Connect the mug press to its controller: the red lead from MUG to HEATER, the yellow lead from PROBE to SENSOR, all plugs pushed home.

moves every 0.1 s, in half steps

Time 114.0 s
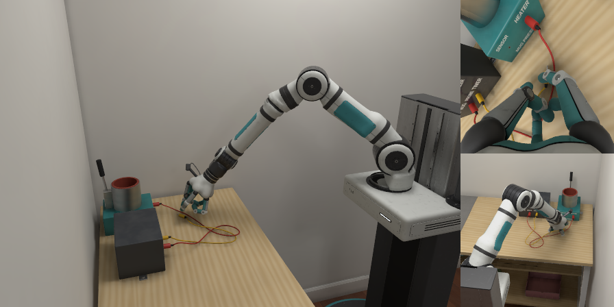C521 R450676574436577496577564499039t500528600i515495647m516522608r484521608l485495646e561556561

R507504496504528499500
R508506493506542494500
R510506492506544494500
R509506495504538494500
R506504498502530493500
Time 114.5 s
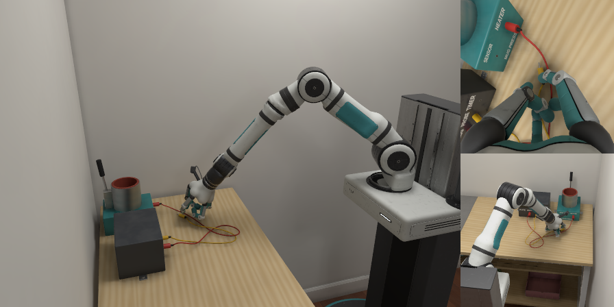C521 R452678573442579519575561476039t500528600i515495647m516522608r484521608l485495646e560556553

R504502499499524490500
R505502496496518489500
R505502496494516489500
R506502498493512492500
R508504497494508496500
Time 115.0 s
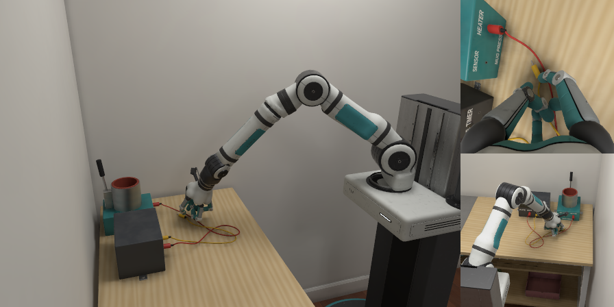C521 R453680573453585525575553460039t500528600i515495647m516522608r484521608l485495646e558558551

R506504500497504497500
hold
hold
R502498499
hold
hold
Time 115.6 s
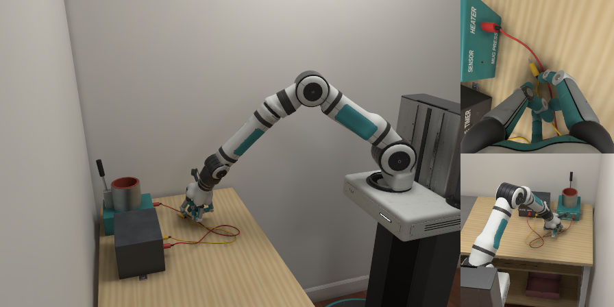C521 R454681573455586525575551458039t500528600i515495647m516522608r484521608l485495646e558559551

R501498502500502500500
R492502503500506500500
R482506504500510500500
R481510506
R486512509
